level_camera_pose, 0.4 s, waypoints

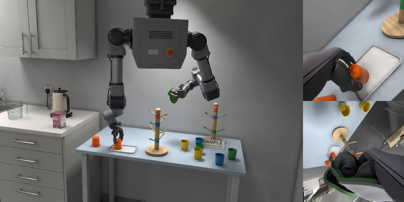R 162 379 1924, -99 14 8, 3 63 -78, 4, tips 15 31 124, 21 50 126, 5 49 126, -12 43 55, -28 41 51. L -219 704 1811, -4 99 -9, -41 -10 -91, 58, tips 15 -10 124, 24 -83 125, 5 -83 125, -11 -40 66, -27 -38 60. Base. Camera 1568, 1 22 98, 100 -3 0
R540595731401514508503563422004t500500500i500500500m500500500r500500500l500500500 L445676703496599491459490409058t500500500i500500500m500500500r500500500l500500500 B500500500

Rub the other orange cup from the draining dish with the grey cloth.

R540595731401514508503563422000t501511497i499492497m500492495 L445677703496599491459490409046t500493500i500507500m500507500r500501500
